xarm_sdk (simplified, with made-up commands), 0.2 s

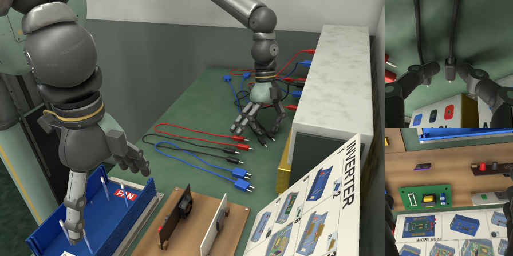R 474 -281 215, 0 0 -100, 0 100 0, 126, tips 0 -75 145, 23 74 147, 0 74 147, -23 74 147. L 614 246 20, 17 -31 -94, 78 62 -6, 20, tips 0 20 145, 23 -103 129, 0 -18 146, -23 -101 130. Base. Camera 759 -522 567, -38 73 -57, 91 42 -7
right.set_servo_cartesian([474.3, -281.5, 215.0, -180.0, -0.2, 180.0])
right.set_gripper_position(850)
right.move_thumb(0.0, -75.3, 145.1)
right.move_index(23.0, 73.7, 146.7)
right.move_middle(0.0, 73.7, 146.7)
right.move_ring(-23.0, 73.7, 146.7)
left.set_servo_cartesian([613.7, 246.0, 19.8, -176.2, 20.3, 129.5])
left.set_gripper_position(133)
left.move_thumb(0.0, 19.6, 144.6)
left.move_index(23.0, -102.5, 129.1)
left.move_middle(0.0, -17.8, 146.2)
left.move_ring(-23.0, -101.5, 130.2)
base.move(0.0, 0.0, 0.0)

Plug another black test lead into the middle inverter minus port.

right.set_servo_cartesian([474.3, -281.4, 215.0, -180.0, -0.1, 180.0])
left.set_servo_cartesian([613.5, 246.8, 19.9, -176.1, 20.3, 129.5])
left.set_gripper_position(87)
left.move_thumb(0.0, 15.6, 144.6)
left.move_index(23.0, -101.9, 129.9)
left.move_middle(0.0, -13.8, 146.2)
left.move_ring(-23.0, -103.1, 129.4)
base.move(-0.1, 0.0, 0.0)
